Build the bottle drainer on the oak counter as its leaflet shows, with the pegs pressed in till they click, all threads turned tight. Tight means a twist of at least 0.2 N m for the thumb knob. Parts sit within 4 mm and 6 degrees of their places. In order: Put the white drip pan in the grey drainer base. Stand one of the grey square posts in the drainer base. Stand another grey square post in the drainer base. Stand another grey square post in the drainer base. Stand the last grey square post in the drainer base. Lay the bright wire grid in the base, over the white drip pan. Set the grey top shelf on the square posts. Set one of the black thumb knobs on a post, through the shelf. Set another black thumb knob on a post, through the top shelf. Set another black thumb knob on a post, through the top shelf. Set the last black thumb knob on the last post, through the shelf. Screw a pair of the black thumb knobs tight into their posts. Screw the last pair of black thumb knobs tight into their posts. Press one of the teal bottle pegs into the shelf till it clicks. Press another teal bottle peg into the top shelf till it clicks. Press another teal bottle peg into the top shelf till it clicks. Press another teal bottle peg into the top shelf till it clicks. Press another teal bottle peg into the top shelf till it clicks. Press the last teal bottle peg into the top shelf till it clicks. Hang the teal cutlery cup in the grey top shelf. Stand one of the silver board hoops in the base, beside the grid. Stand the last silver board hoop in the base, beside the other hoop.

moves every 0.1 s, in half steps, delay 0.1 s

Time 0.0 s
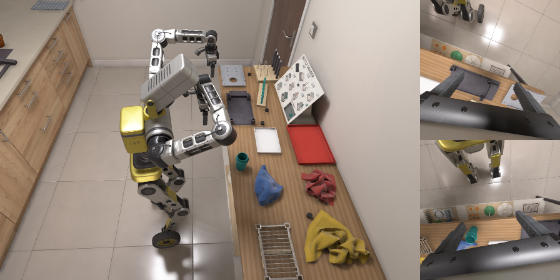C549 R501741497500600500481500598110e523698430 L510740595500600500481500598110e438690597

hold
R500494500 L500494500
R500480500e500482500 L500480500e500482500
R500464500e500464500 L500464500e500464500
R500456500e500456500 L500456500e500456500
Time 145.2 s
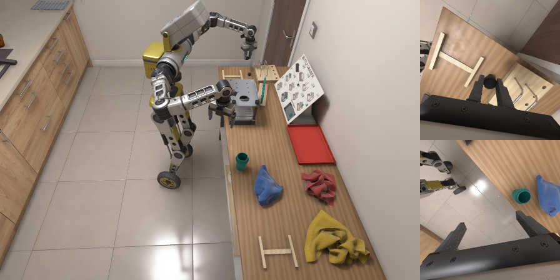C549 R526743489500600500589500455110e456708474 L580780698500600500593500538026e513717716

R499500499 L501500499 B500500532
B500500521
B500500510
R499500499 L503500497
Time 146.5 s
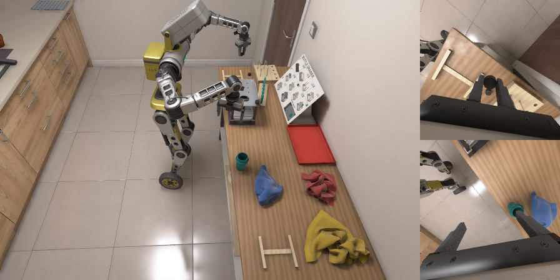C549 R535742497500600500593500463110e469708476 L572780707500600500589500546026e501716722

L508478402
L509476395500498500500
L511476394500498500500e543478467
L511476394
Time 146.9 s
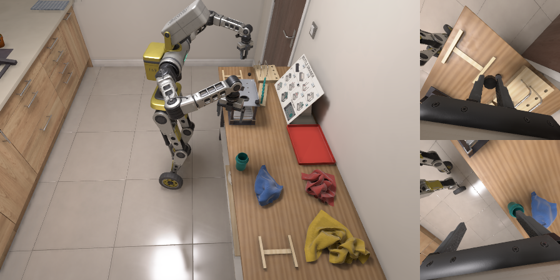C549 R535743496500600500593500463110e469708476 L574775687500600500588500547026e508715718

L509476395499498501500
L509476395499498501500
L509476395500498500500
L511476394500498500500
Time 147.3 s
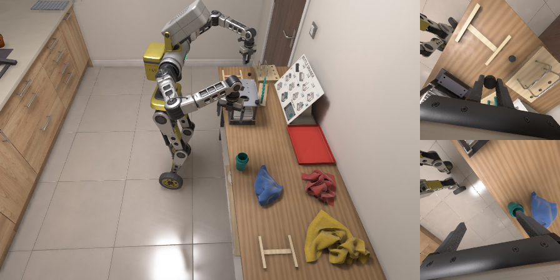C549 R535743497500600500593500463110e469709476 L576770665500600500588500548026e519711708

L511476394499498499500e547478434
L509476395499498499500
L511476397500498500500
L511480394500498500500
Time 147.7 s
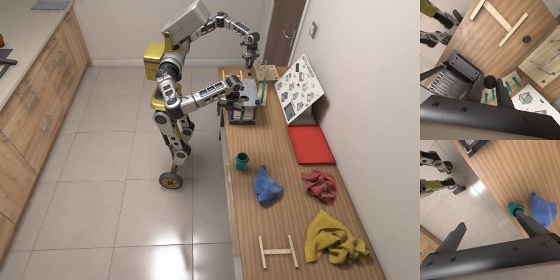C549 R535743497500600500593500463110e469708476 L578764639500600500587500550026e531706690

L511480394500498500500
L510482401e525490419
L510484409499498499500e520488422
L507492429
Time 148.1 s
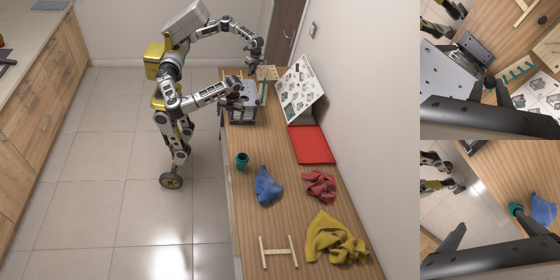C549 R535743496500600500593500463110e469708476 L580760617499600500586500551026e537704672

L505500452
L504502476
L501500493
hold
